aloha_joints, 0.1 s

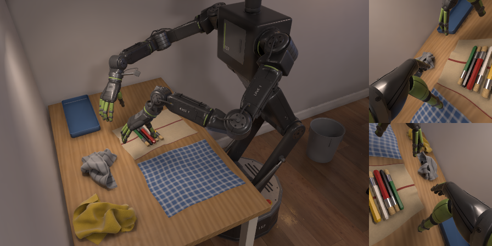R joints 60 35 -62 73 73 -56 -16, 604 -168 882, 0 -1 -100, 71 70 0, 96, tips 15 -12 123, 21 106 124, 4 107 125, -13 107 122, -28 104 102. L joints 53 24 -59 90 38 -69 30, 562 58 886, -1 0 -100, -91 41 1, 96, tips 15 12 123, 21 -106 124, 4 -106 125, -13 -107 122, -28 -104 102. Torso joints 451. Base. Camera 771 1011 1672, -31 -73 -60, -91 42 -4
[0.922, 0.425, -1.033, 1.563, 0.663, -1.197, 0.526, 1.00, 0.015, 0.012, 0.123, 0.021, -0.106, 0.124, 0.004, -0.106, 0.125, -0.013, -0.107, 0.122, -0.028, -0.104, 0.102, 1.040, 0.614, -1.077, 1.277, 1.274, -0.969, -0.282, 1.00, 0.015, -0.012, 0.123, 0.021, 0.106, 0.124, 0.004, 0.107, 0.125, -0.013, 0.107, 0.122, -0.028, 0.104, 0.102, 0.451, 0.000, 0.000, 0.000]

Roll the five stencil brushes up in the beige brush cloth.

[0.918, 0.422, -1.035, 1.558, 0.659, -1.192, 0.526, 0.86, 0.015, 0.001, 0.124, 0.021, -0.093, 0.125, 0.004, -0.094, 0.125, -0.013, -0.095, 0.122, -0.028, -0.096, 0.107, 1.037, 0.610, -1.077, 1.268, 1.278, -0.967, -0.293, 0.83, 0.015, 0.000, 0.124, 0.021, 0.089, 0.125, 0.004, 0.094, 0.125, -0.013, 0.095, 0.122, -0.027, 0.096, 0.107, 0.451, 0.000, 0.000, 0.000]
